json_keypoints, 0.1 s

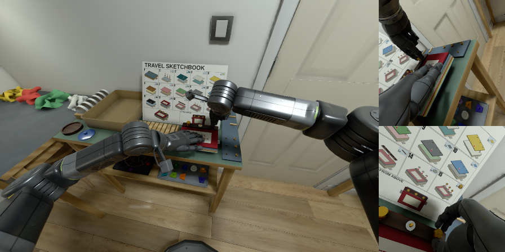R 591 -68 881, -1 4 -100, 96 -29 -2, 19, tips 15 29 124, 24 62 125, 7 63 125, -9 41 57, -22 41 52. L 454 55 832, 9 -8 -99, -67 73 -12, 30, tips 56 -104 75, 27 -143 96, 4 -153 102, -18 -145 98, -40 -123 85. Base. Head 4 33. Camera 172 7 1257, 73 6 -68, 7 -100 -1
{"right": {"points": [591.4, -73.6, 1000.4, 572.1, -62.7, 880.9, 609.1, -73.9, 880.2], "thumb": [15.3, 29.2, 124.4], "index": [23.7, 62.3, 125.4], "middle": [6.7, 63.4, 125.0], "ring": [-9.2, 40.9, 56.6], "little": [-22.0, 40.7, 51.5]}, "left": {"points": [443.1, 64.6, 951.3, 437.2, 72.9, 829.2, 470.5, 36.7, 835.2], "thumb": [55.9, -103.5, 74.9], "index": [27.1, -143.3, 96.5], "middle": [4.2, -152.9, 102.0], "ring": [-18.0, -145.0, 97.6], "little": [-39.7, -122.7, 85.0]}, "base": [0.0, 0.0, 0.000], "head": [0.068, 0.571]}

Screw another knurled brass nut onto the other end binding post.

{"right": {"points": [590.3, -73.7, 1000.3, 569.3, -72.7, 880.3, 609.3, -62.3, 880.5], "thumb": [15.4, 28.5, 124.6], "index": [23.7, 64.3, 125.3], "middle": [6.7, 65.0, 125.0], "little": [-21.8, 40.6, 51.5]}, "left": {"points": [447.0, 62.1, 941.1, 439.6, 70.3, 820.4, 463.1, 44.9, 822.2], "thumb": [56.0, -103.9, 75.2], "index": [27.2, -143.2, 96.5], "middle": [4.2, -128.9, 121.0], "ring": [-17.9, -144.4, 98.2], "little": [-40.0, -122.0, 85.6]}, "base": [-0.1, 0.0, 0.001]}
